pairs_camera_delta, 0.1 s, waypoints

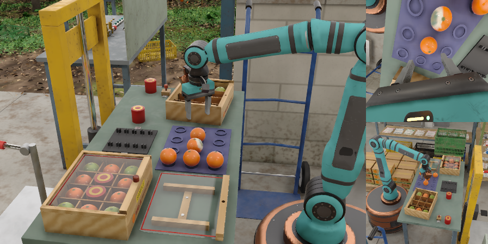R 56 -32 1485, 2 89 47, -88 23 -41, 68. Base. Camera 1570, -2 -89 -46

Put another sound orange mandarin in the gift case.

position x=-1 y=+31 z=-1 rotation rx=-0.4 ry=-0.4 rz=+0.0 | base forward=+0 left=+0 turn_left=+0.0
